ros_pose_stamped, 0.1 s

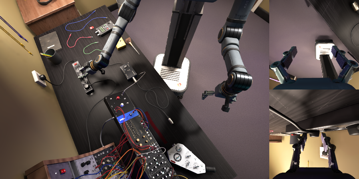R 492 -625 63, 20 -78 -59, 97 24 2, 48. L 532 216 155, 0 0 -100, 0 -100 0, 106. Camera 871 -81 920, -37 -16 -92, -25 97 -7
right_pose: {position: {x: 0.4919, y: -0.6246, z: 0.0631}, orientation: {x: 0.553, y: 0.698, z: -0.274, w: 0.363}}
right_gripper: {position: 0.0484}
left_pose: {position: {x: 0.5323, y: 0.2157, z: 0.1547}, orientation: {x: -1.000, y: 0.000, z: 0.001, w: 0.001}}
left_gripper: {position: 0.1060}

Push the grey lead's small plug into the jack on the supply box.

right_pose: {position: {x: 0.4917, y: -0.6249, z: 0.0694}, orientation: {x: 0.553, y: 0.698, z: -0.274, w: 0.363}}
left_pose: {position: {x: 0.5321, y: 0.2158, z: 0.1545}, orientation: {x: -1.000, y: 0.000, z: 0.000, w: 0.001}}
